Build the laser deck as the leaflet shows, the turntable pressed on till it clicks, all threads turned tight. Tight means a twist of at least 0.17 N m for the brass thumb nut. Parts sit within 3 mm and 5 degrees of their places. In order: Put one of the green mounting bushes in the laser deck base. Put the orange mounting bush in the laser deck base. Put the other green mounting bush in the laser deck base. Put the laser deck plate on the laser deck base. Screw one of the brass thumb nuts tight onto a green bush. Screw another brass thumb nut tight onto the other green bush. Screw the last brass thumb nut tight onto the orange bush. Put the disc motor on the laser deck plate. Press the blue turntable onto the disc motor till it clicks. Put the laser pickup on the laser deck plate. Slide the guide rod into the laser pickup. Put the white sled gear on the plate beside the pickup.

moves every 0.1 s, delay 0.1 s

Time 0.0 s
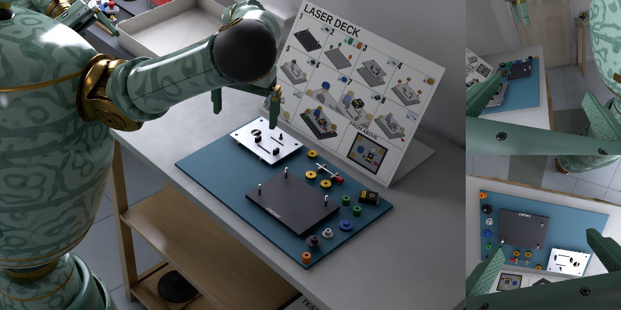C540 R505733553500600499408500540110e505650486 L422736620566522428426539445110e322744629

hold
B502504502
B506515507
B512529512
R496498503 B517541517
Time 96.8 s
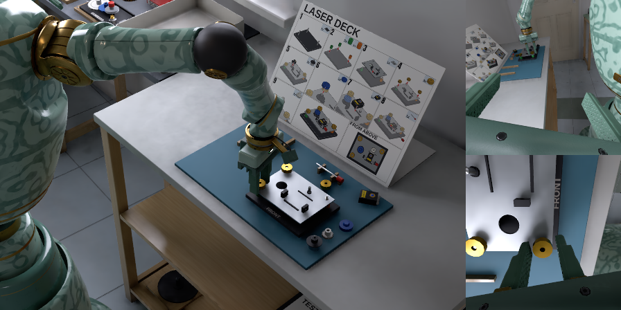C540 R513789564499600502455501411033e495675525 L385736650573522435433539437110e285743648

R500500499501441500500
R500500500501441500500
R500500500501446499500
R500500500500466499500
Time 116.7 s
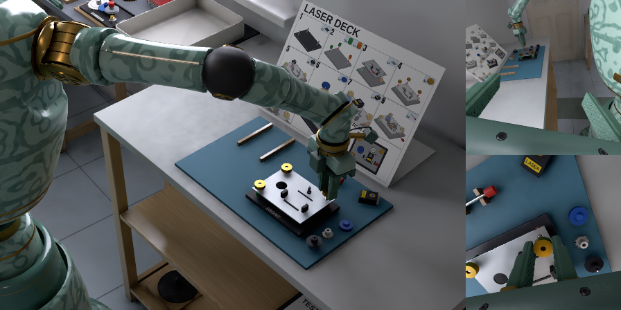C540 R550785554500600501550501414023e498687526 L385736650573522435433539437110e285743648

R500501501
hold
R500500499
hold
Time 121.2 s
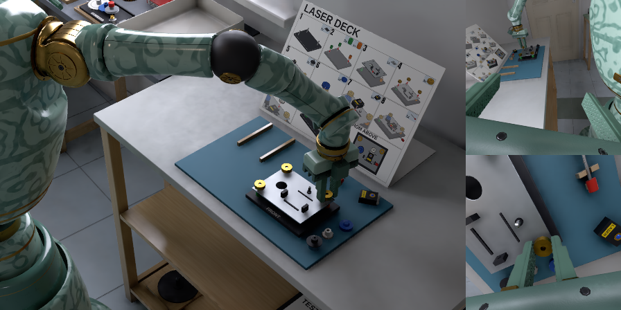C540 R550789554499600500596501528022e501684537 L385736650573522435433540437110e285743648

R501498503501559499500
R501499503501550499511
R501499503500509499500
R501499501500465500500
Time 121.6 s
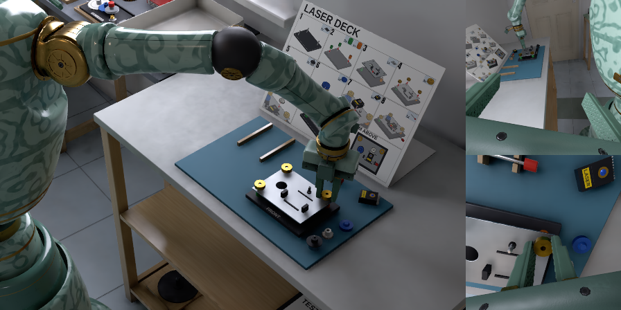C540 R550789555499600500590501457032e501683537 L385736650573522436433539437110e285743648

R500500499500445500500
R500500499500442500500
R499500499500442500500
R499499500500441500500
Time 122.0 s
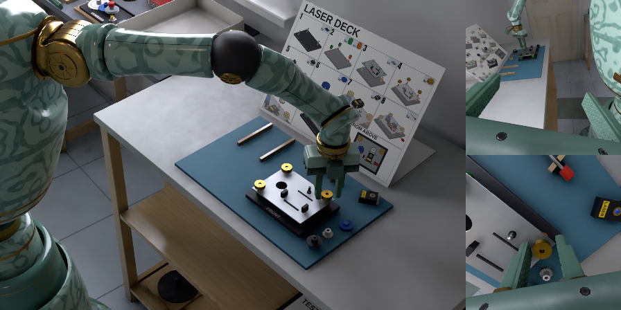C540 R551789555500600500597500523033e501685535 L385736650573522436433539437110e285743648

R499499500500441500500
R500500499500440501500
R500500499500442501500
R500500499500441500500
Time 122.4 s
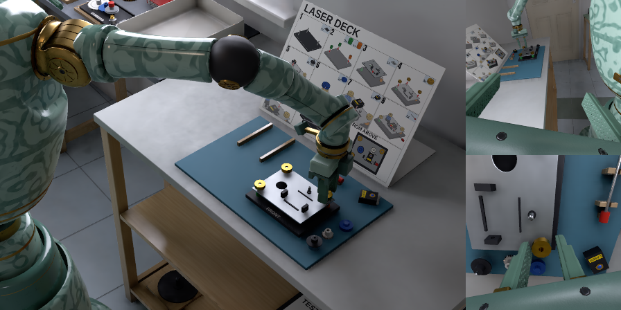C540 R550789555499600500542500591033e500686533 L385736650573522435433539437110e285743648

R499500499500441500500
R499499499500441500500
R500499500500442500500
R500500500500442500500
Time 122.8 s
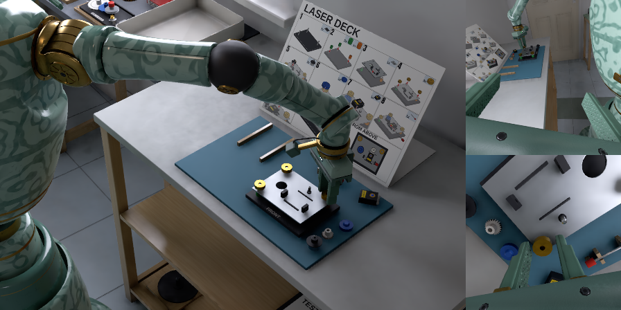C540 R550789555500600500456500590033e500687531 L385736650573522435433539437110e285743648

R500500500500441500500
R499500499500441500500
R499500499500442500500
R500499500500442500500
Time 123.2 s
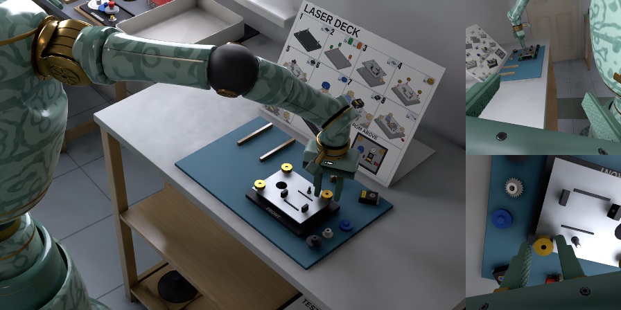C540 R550789555500600500402500521033e500688530 L385736650573522435433539437110e285743648

R500499499500441500500
R500500499500441500500
R500500500500441500500
R500500500500441500500
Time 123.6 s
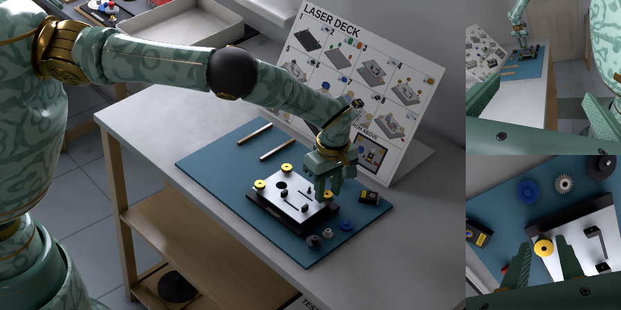C540 R550789555500600500422500437033e499689529 L385736650573522435433539437110e285743648

R500499500500442500500
R499499499500442500500
R499500499500442500500
R500500499500445500500
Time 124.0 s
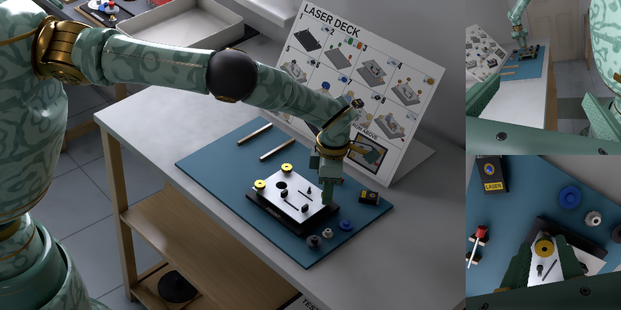C540 R550789555499600500500500400033e499690528 L385736650573522435433539437110e285743648

R500500500500466500500
R500499500500488500500
hold
hold
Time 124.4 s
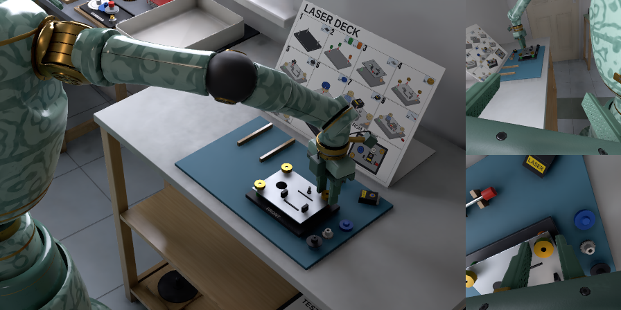C540 R550789555500600500551500414033e499690528 L385736650573522435433539437110e285743648

R500500500500525500467
R500500500500550500500
R500500500500558500500
R500499500500559499500
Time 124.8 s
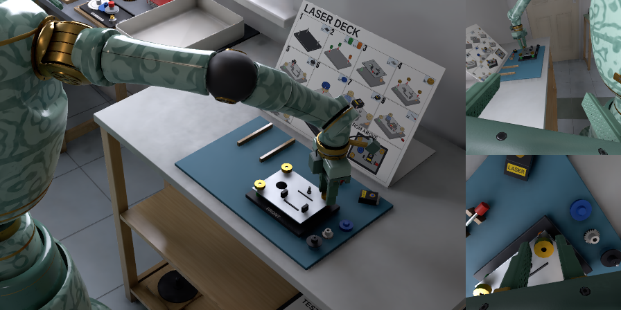C540 R550789555499600500505500400033e499690528 L385736650573522435433539437110e285743648

R499499499500559499500
R499499501500558500500
R500499501500559500500
R500499501500559500500
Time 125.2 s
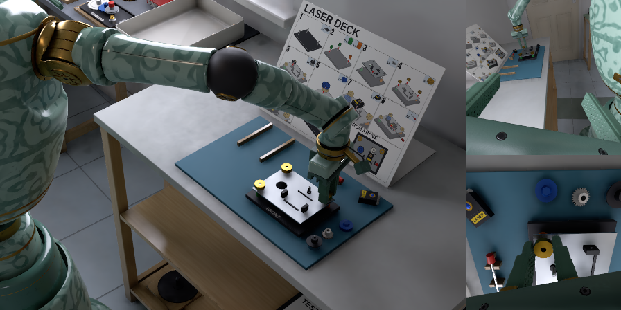C540 R550789555500600500433500425024e499689529 L385736650573522435433539437110e285743648

R500499501500559500500
R500499502500559499500
R500499502500559499500
R501499502501559499500
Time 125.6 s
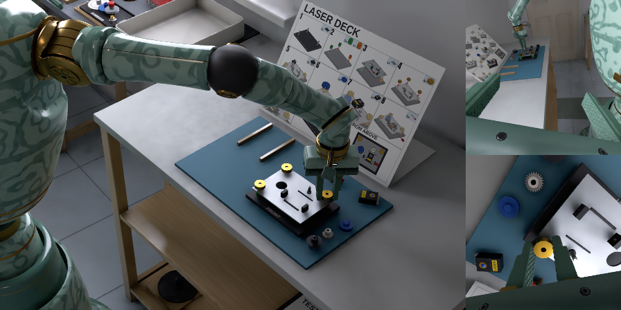C540 R550789555499600500400499506024e500688530 L385736650573522435433539437110e285743648

R501499502501559499500
R501499502500558499500
R502499502500559499500
R502499502500559499500
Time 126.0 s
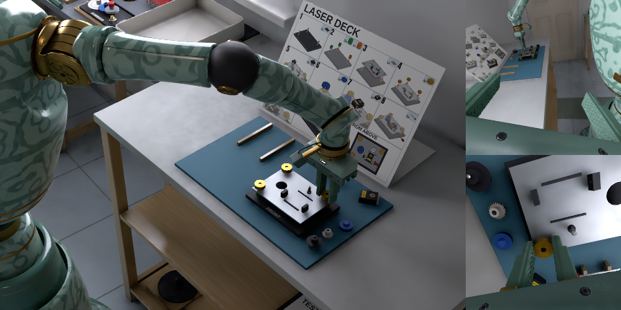C540 R550789555499600500442500581024e500687531 L385736650573522436433539437110e285743648

R502499502500559499500
R502498502500559499500
R502498501500558499500
R502498501500559499500
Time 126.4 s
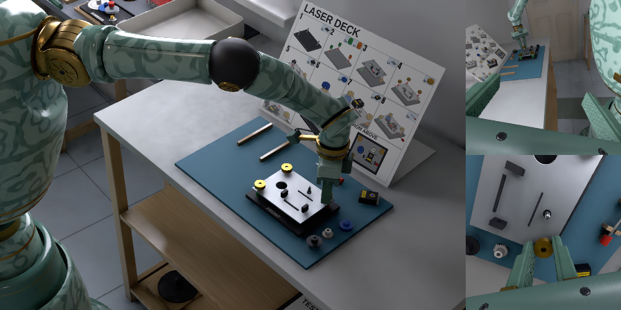C540 R550789555498600500527500596024e500686533 L385736650573522436433539437110e285743648

R502498501499559499500
R502498501499559499500
R502498501500559499500
R502498502500559499500
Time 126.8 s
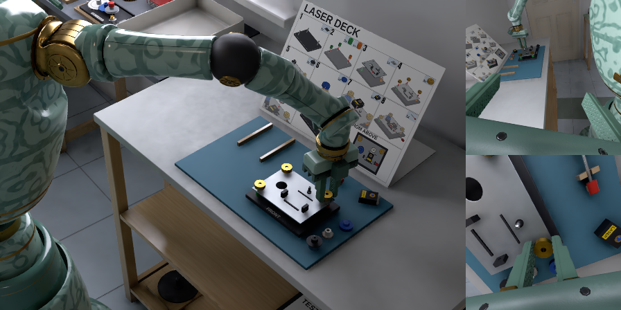C540 R550789555499600500592501539024e501685535 L385736650573522436433539437110e285743648

R501498502500558499500
R501498502500551499510
R501498501500509499509
R501498501500465499500
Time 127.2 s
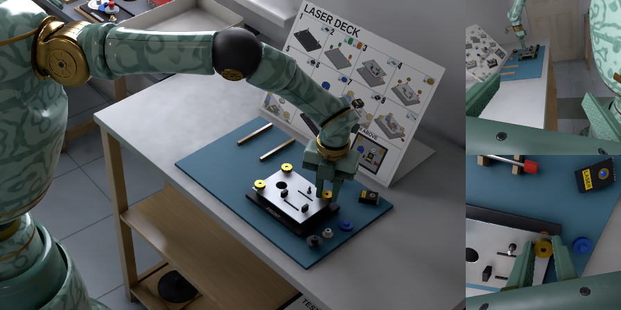C540 R550789555499600500590501456034e501684537 L385736650573522436433539437110e285743648

R499500499500445500500
R500500499500441500500
R500500499500441500500
R499500500500441500500
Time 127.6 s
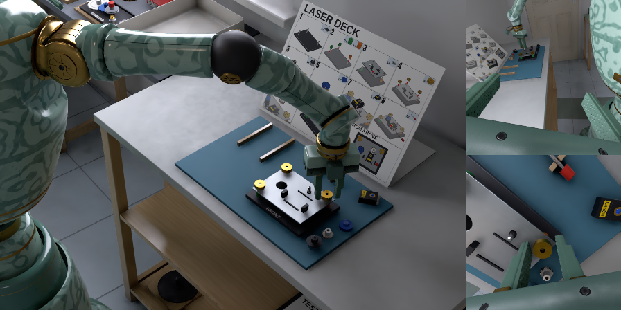C540 R551789555500600500597500523033e501685535 L385736650573522436433539437110e285743648

R499500500500441500500
R500500499500441500500
R500499499500442501500
R500499499500442501500
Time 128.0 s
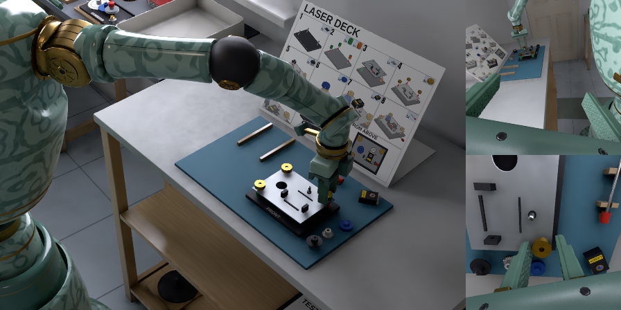C540 R550789555500600500542500591033e500686533 L385736650573522435433539437110e285743648

R500500500500442500500
R499500500500441500500
R499500499500441500500
R500500499500441500500
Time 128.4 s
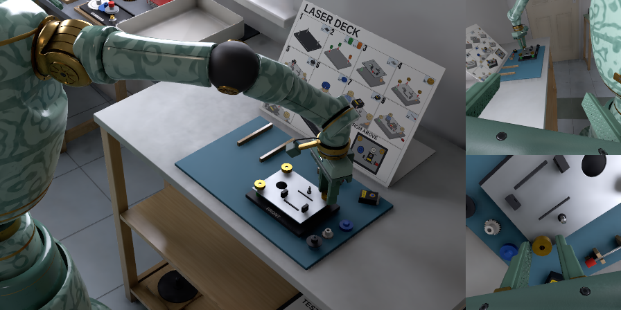C540 R550789555499600500456500590033e500688531 L385736650573522435433539437110e285743648

R500499500500442500500
R500499500500442500500
R499500499500441500500
R499500499500441500500
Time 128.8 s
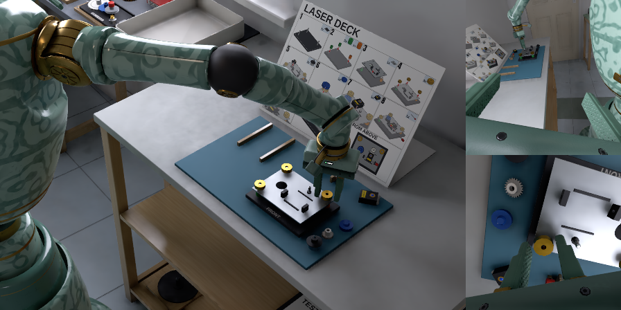C540 R551789555500600500402499522033e500688530 L385736650573522435433539437110e285743648

R500500499500442500500
R500499500500442500500
R500499500500441500500
R500499500500441500500
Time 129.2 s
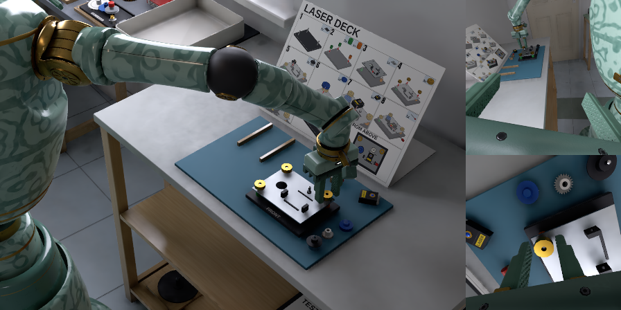C540 R550789555499600500422500438033e499689529 L385736650573522435433539437110e285743648

R500500499500441500500
R499500499500441500500
R499500500500441500500
R500500500500445500500
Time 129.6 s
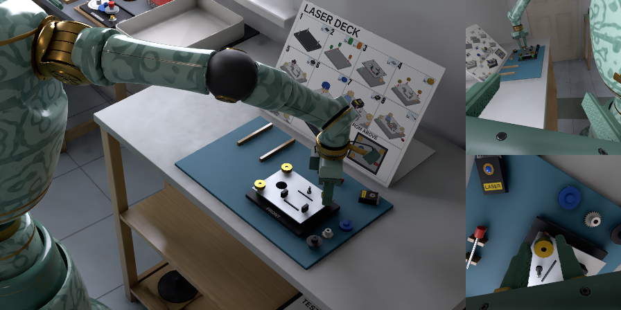C540 R550789555500600500500500400033e499690528 L385736650573522435433539437110e285743648

R500500500500466500500
R500499499
hold
hold
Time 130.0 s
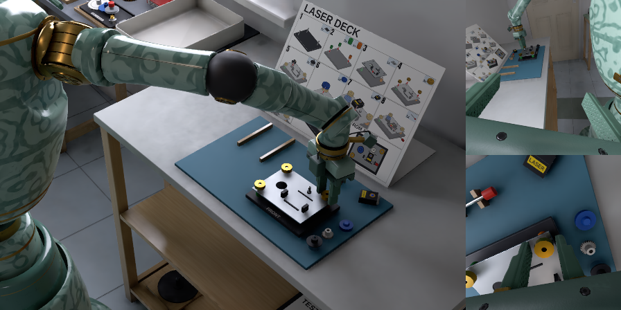C540 R550789555500600500551500414033e499690528 L385736650573522435433539437110e285743648

R500500500500525500467
R500500500500550500500
R500499500500558500500
R500499500500559500500
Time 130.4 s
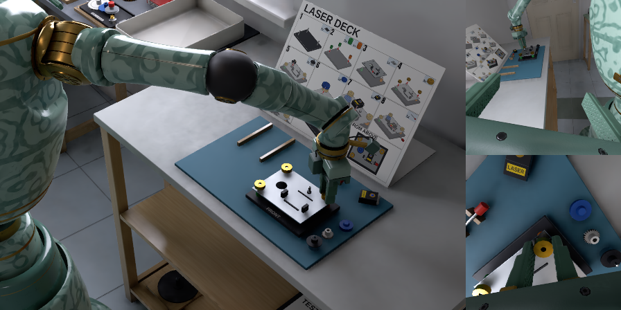C540 R550789555500600500505500400024e499690528 L385736650573522435433539437110e285743648

R500499500500559500500
R500499500500559500500
R500499501500559499500
R500499501500559499500
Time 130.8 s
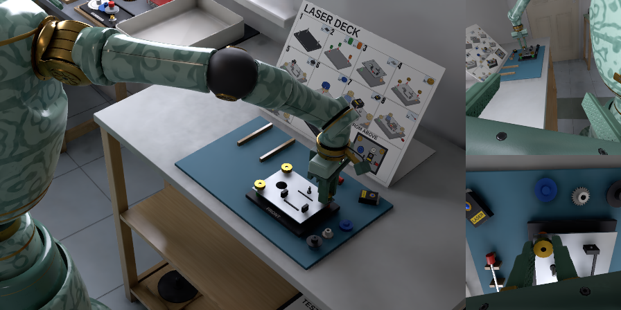C540 R550789555499600500433500426024e499689529 L385736650573522435433539437110e285743648

R500499501500559500500
R500499501500558500500
R501499501500559500500
R501499501500559499500
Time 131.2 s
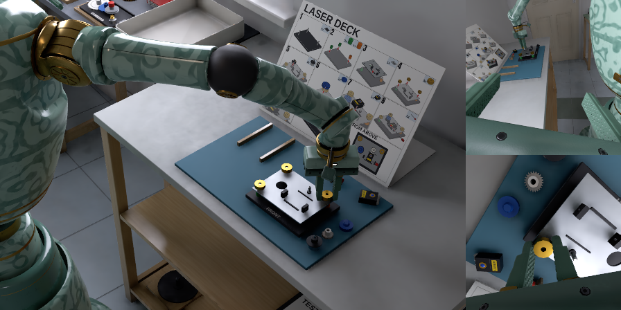C540 R550789555499600500401499517024e500688530 L385736650573522435433539437110e285743648

R501499501500558499500
R501499501500559499500
R501499501500559499500
R501499501500559499500
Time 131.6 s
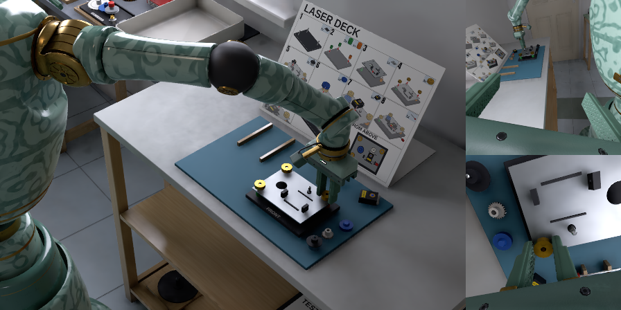C540 R550789555499600500442499582024e500687531 L385736650573522435433539437110e285743648

R501499501500558499500
R501499501500558499500
R501499501500558499500
R501499501500559499500
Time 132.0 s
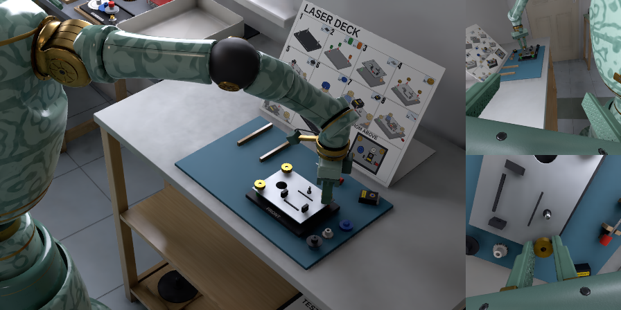C540 R550789555499600500527500596024e500686533 L385736650573522436433539437110e285743648

R501499502500559500500
R501499502500559500500
R501499502500559500500
R501498502500559500500e501499503
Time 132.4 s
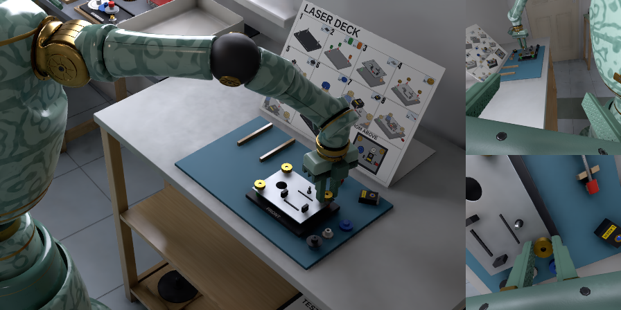C540 R550789555499600500596501528024e501685535 L385736650573522435433539437110e285743648

R501498502500558500500
R501498502500550499510
R501498502500510499509
R500499501500465500500
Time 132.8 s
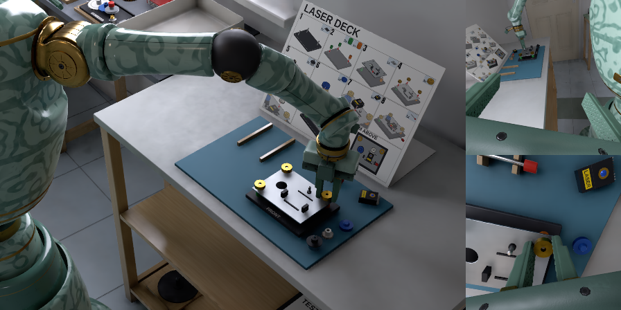C540 R550789555499600500590501457029e501684537 L385736650573522436433539437110e285743648

R499500499500444500500
R500500499500441500500
R500500499500441501500
R500500499500442500500
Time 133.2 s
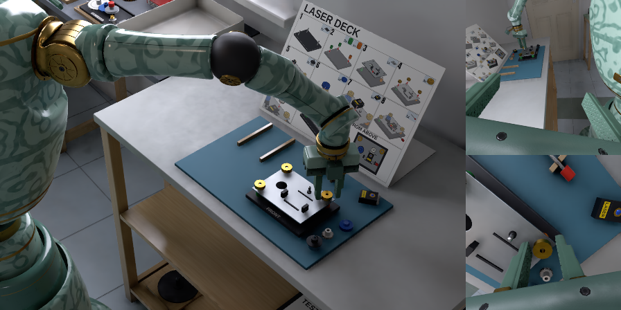C540 R550789555500600500597500524033e501685534 L385736650573522436433539437110e285743648

R499500499500442500500
R499499499500441500500
R500499499500441500500
R500500500500441500500
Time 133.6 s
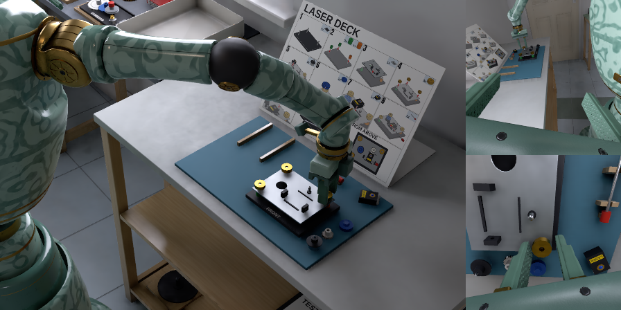C540 R550789555500600501532500595033e500687532 L385736650573522435433539437110e285743648

R499500500500441500500
R499500499500442500500
R500500499500442500500
R500500500500441500500
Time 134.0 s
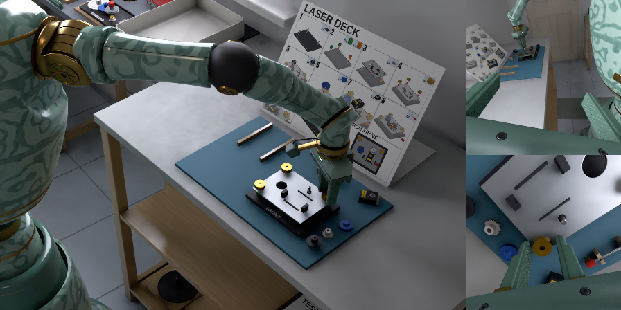C540 R550789555500600501456499590033e500688531 L385736650573522435433539437110e285743648

R500500500499441500500
R499499499499441500500
R499499499500442500500
R500499499500442500500
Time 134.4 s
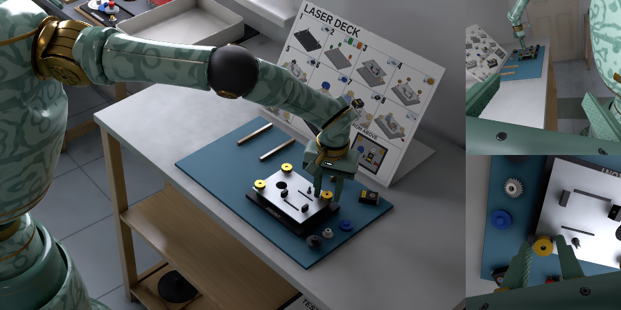C540 R550789555500600500402500521033e500689530 L385736650573522435433539437110e285743648

R500500500500442500500
R500500500500441500500
R500500500500442500500
R500500499500442500500
